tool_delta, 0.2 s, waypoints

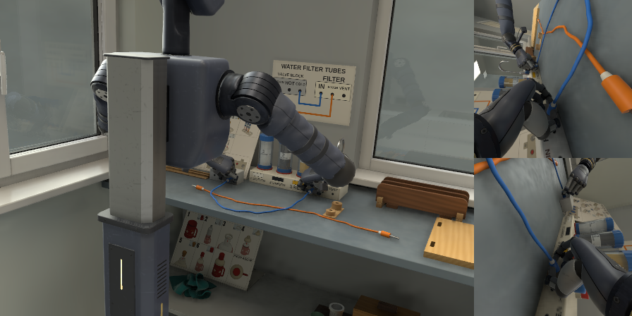R 313 570 1670, 20 83 52, -88 -9 47, 3, tips 19 34 105, 19 59 108, 6 45 62, -10 43 55, -22 42 50. L 2 569 1755, 39 79 48, -84 8 54, 3, tips 17 -33 107, 18 -59 108, 6 -45 62, -10 -43 56, -22 -42 51. Base. Camera 585, 1 26 97, 100 -5 0

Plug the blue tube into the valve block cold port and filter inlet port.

R502501499500500500503t500497501i499503500m500499502r499500500l500500500 L501499499500500500503t501503500i500497500m500500500r500500500l501500501 B500500500
